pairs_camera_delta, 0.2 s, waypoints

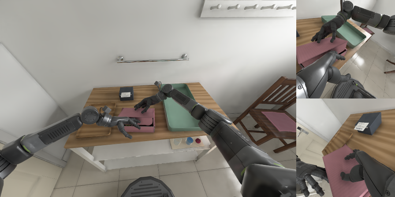R -43 83 648, -51 81 -30, -66 -15 74, 76, tips 16 33 124, 24 98 126, 4 150 106, -16 143 100, -38 123 85. L -84 188 514, 56 83 4, -49 37 -79, 80, tips 15 -33 124, 21 -106 124, 1 -149 104, -12 -144 99, -38 -123 85. Base. Head -5 42. Camera 633, 0 -73 -69

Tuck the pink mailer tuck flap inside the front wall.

R: position x=-1 y=+3 z=-1 rotation rx=+0.4 ry=+0.0 rz=+0.0 grip=+1 thumb thumb_x=-1 thumb_y=+0 thumb_z=+0 index index_x=+0 index_y=+1 index_z=+0 middle middle_x=+0 middle_y=+0 middle_z=+0 ring ring_x=+1 ring_y=-1 ring_z=+1 little little_x=+0 little_y=+0 little_z=+1 | L: position x=-2 y=+1 z=+2 rotation rx=+0.1 ry=-0.4 rz=-0.1 grip=-2 thumb thumb_x=+0 thumb_y=+0 thumb_z=+0 index index_x=+0 index_y=-1 index_z=+0 middle middle_x=-2 middle_y=+4 middle_z=+6 ring ring_x=-10 ring_y=+7 ring_z=+8 | base forward=+0 left=+0 turn_left=+0.0 | head pan=-0.1 tilt=-0.1
